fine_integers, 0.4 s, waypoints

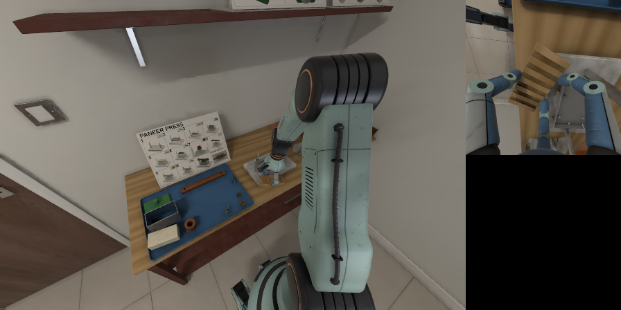R 354 -231 78, 1 1 -100, 91 -42 1, 60, tips 0 -48 147, 28 18 146, -29 18 146. Base. Camera 42 169 712, 61 -35 -71, -50 -86 0
35425,-23061,7803,-26509,-16840,-185,6043,0,-4758,14665,2762,1795,14573,-2892,1813,14554,0,0,0

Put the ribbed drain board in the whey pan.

40825,-30618,8601,-23149,-21245,-54,4490,0,-3240,14431,2742,661,14389,-2971,958,14452,-1,14,0
